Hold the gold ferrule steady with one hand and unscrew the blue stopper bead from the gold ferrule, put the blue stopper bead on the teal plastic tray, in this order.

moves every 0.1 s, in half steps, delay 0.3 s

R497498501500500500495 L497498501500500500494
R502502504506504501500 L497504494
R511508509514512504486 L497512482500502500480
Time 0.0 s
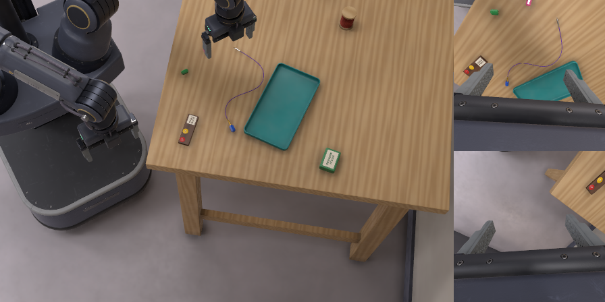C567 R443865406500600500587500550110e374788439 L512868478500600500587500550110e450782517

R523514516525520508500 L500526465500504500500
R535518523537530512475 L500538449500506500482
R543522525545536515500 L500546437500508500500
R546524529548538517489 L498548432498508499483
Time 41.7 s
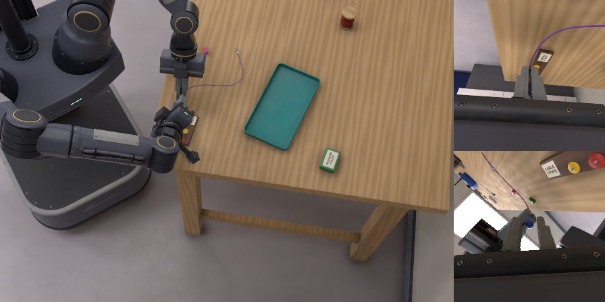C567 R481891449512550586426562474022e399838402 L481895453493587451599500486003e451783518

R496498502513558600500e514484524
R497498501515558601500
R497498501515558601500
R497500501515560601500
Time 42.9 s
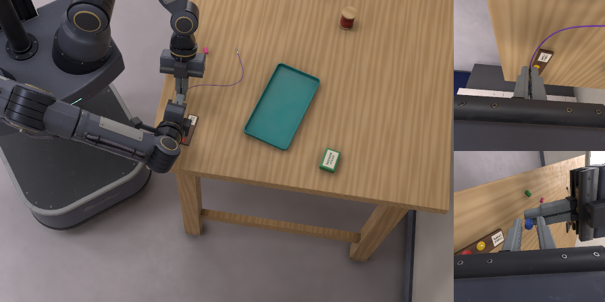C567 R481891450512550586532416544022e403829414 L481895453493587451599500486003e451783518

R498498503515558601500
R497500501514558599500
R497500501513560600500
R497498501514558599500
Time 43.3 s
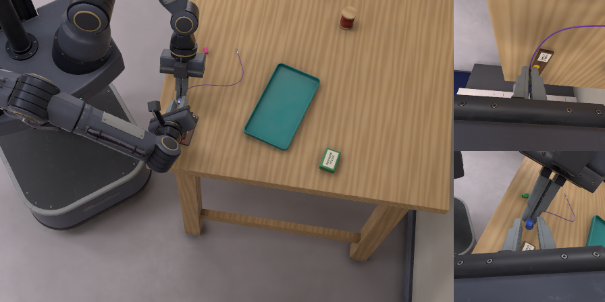C567 R481891450512550586593464508022e405827419 L481895453493587451599500486003e451783518

R497498501515560601500
R499498502513558600500
R498498503513558600500
R497500501513558600500
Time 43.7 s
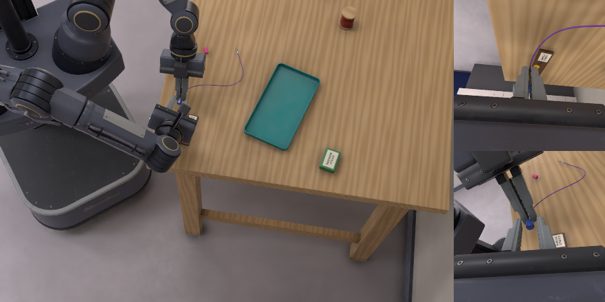C567 R481891450512550586587536467022e407827422 L481895453493587451599500486003e451783518

R497500501514560603500
R497498501513556593478
R497498501509534556500
R497498501503512523500
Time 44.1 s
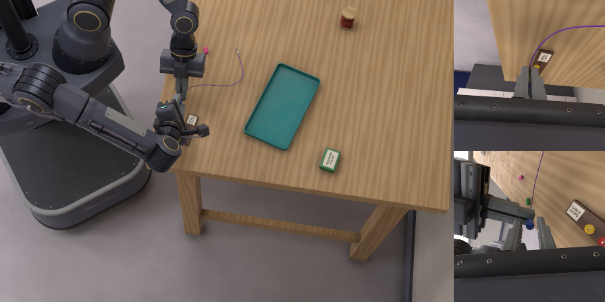C567 R481891450512550586519584449022e408827425 L481895453493587451599500486003e451783518

R497498501
Re502500508
R497498501499500497500
R497498501498496492500
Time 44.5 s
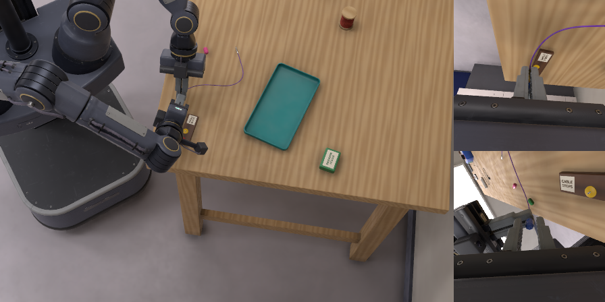C567 R481891450512550586467583456014e408827426 L481895453493587451599500486003e451783518

R497498501495476458500
R497498501489454420500
R497498501486444404500
R497496501487442400500
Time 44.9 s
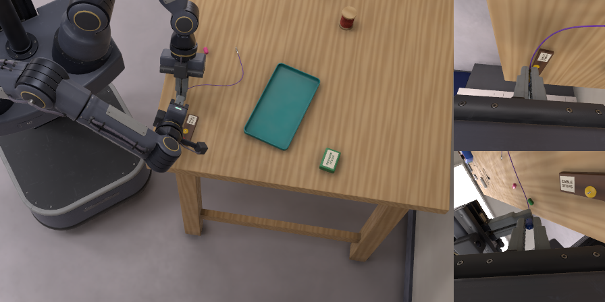C567 R481891450512550586469584455012e409827427 L481895453493587451599500486003e451783518

R498496499487442400500
R497496501487442400500
R497496501487442400500
R497496501487442400500e499504490
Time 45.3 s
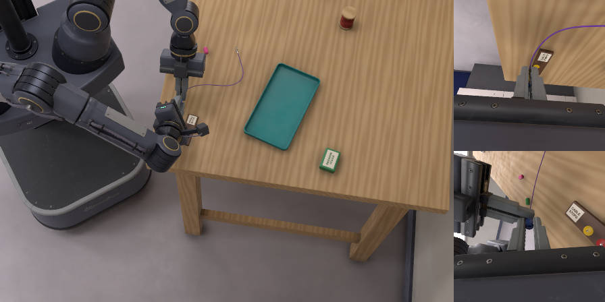C567 R480891450512550586543575450012e407827424 L481895453493587450599500486003e451783518

R497496501488440398500
R497496501488440398500
R497496501488440398500
R497496501488440398500
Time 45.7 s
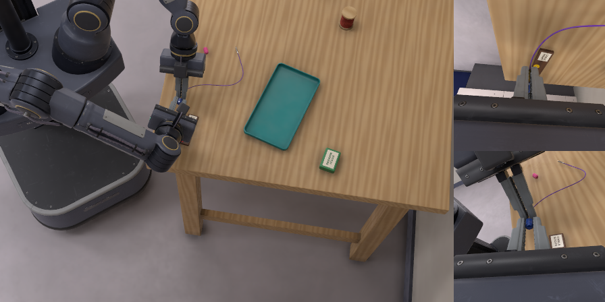C567 R481891450512551585596516477012e406827421 L481895453493587450599500486003e451783518

R497496501487442400500
R496496500486442401500
R496496500487442402500
R496498500488440401500
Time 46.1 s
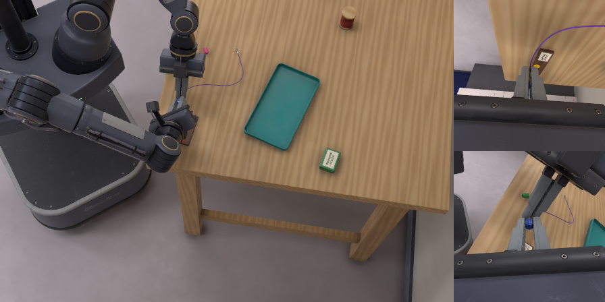C567 R481891450512550586580444522012e405828417 L481895453493587451599500486003e451783518

R496498500488440398500
R497496498487440400500
R497496498487442400500
R497498498487440400500e494510487
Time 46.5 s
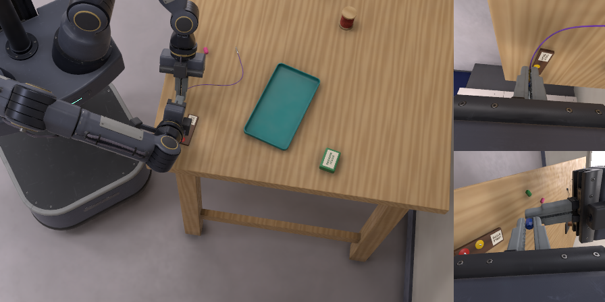C567 R481891450512550586507414550012e403830413 L481895453493587451599500486003e451783518

R497498498487440400500
R497498498487442400500
R497496498487442400500
R497496498487442400500
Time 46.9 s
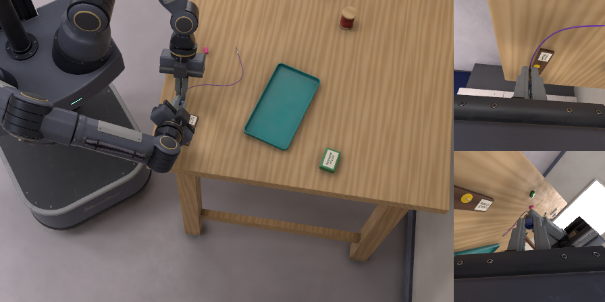C567 R481891450512550586429444543012e402832409 L481895453493587451599500486003e451783518

R497498498486440397500
R497498498487442400500
R497498498486442397500
R498496496488446405500
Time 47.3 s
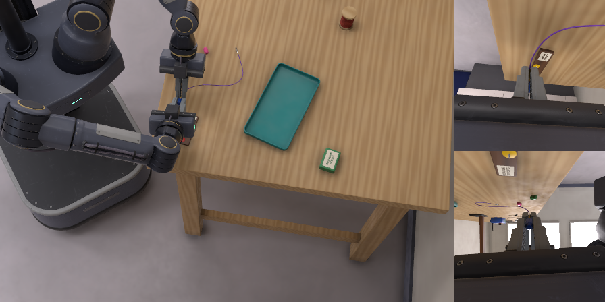C567 R481891450512550586401515505012e400835405 L481895453493587450599500486003e451783518

R498496496492466442500
R497498498496488479500
hold
hold
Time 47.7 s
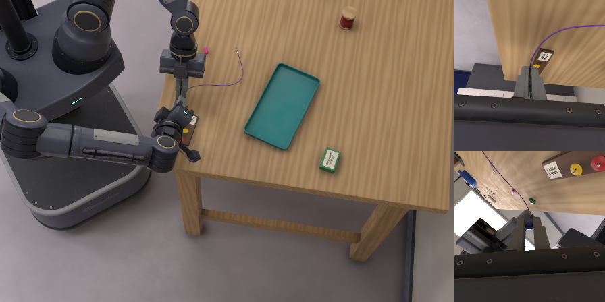C567 R481891450512550586443574465012e398839401 L481895453493586450599500486003e451783518

R498496499502500501510
hold
hold
hold
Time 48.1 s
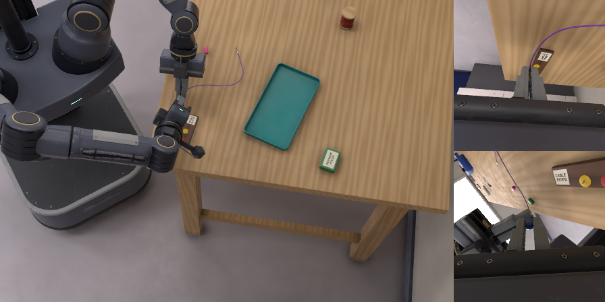C567 R480891450512550586453579460012e398839401 L481895453493586450599500486003e451783518

hold
R497500498
R497500501500504507500
R497500501505524542500
